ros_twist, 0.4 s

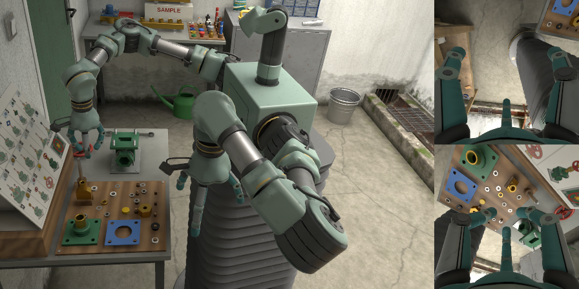R 526 -148 229, 0 0 -100, -3 -100 0, 40, tips 0 -28 147, 24 14 147, -24 14 147. L 278 299 365, 0 0 -100, 50 -87 0, 142, tips 0 82 147, 71 -41 147, -71 -41 147. Base. Camera 487 890 967, -29 -77 -57, -95 29 9

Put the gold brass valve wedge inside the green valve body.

right_twist: {linear: {x: 0.054, y: -0.010, z: -0.150}, angular: {x: 0.00, y: 0.00, z: 0.00}}
right_gripper: {position: 0.040}
right_thumb: {thumb_x: 0.000, thumb_y: 0.000, thumb_z: 0.000}
right_index: {index_x: 0.000, index_y: 0.000, index_z: 0.000}
right_middle: {middle_x: 0.000, middle_y: 0.000, middle_z: 0.000}
left_twist: {linear: {x: 0.001, y: 0.000, z: 0.000}, angular: {x: 0.00, y: 0.00, z: 0.00}}
left_gripper: {position: 0.142}
left_thumb: {thumb_x: 0.000, thumb_y: 0.000, thumb_z: 0.000}
left_index: {index_x: 0.000, index_y: 0.000, index_z: 0.000}
left_middle: {middle_x: 0.000, middle_y: 0.000, middle_z: 0.000}
cmd_vel: {linear: {x: 0.000, y: 0.000}, angular: {z: 0.000}}
